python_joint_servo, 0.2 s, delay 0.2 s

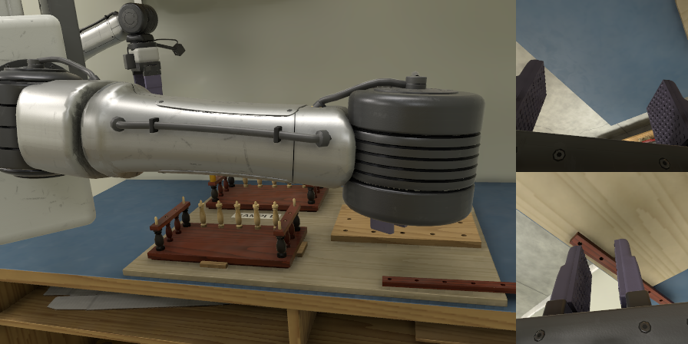R joints 82 53 -88 108 85 -88 -46, 500 -263 99, 0 0 -100, 98 19 0, 25. L joints 153 85 -127 129 110 -106 46, 321 404 292, 0 0 -100, 0 -100 0, 94. Torso joints 262. Base. Camera 24 -777 379, 43 86 -26, 88 -46 -8
right.servo_j([1.440, 0.919, -1.535, 1.885, 1.477, -1.528, -0.797])
right.gripper.move(0.025)
left.servo_j([2.663, 1.477, -2.218, 2.256, 1.927, -1.854, 0.798])
left.gripper.move(0.094)
torso.move(0.262)
base.move(0.000, 0.000, 0.000)

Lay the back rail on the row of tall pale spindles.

right.servo_j([1.428, 0.959, -1.535, 1.776, 1.472, -1.505, -1.250])
base.move(0.000, 0.000, -0.001)
